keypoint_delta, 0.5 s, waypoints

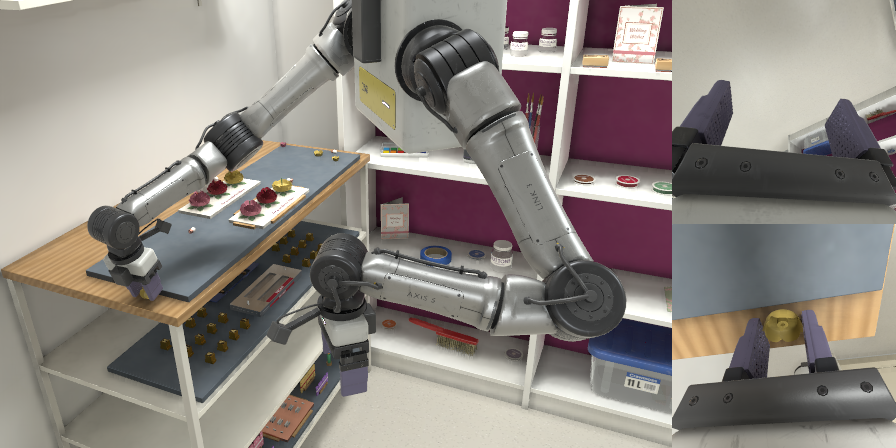R -428 711 1149, 14 96 23, 91 -3 -41, 35. L -12 630 781, 0 100 0, -27 0 96, 94. Base. Camera 742, -2 45 89, 100 4 0

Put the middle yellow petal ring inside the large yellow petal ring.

R512419528500502490491502492 L499500500
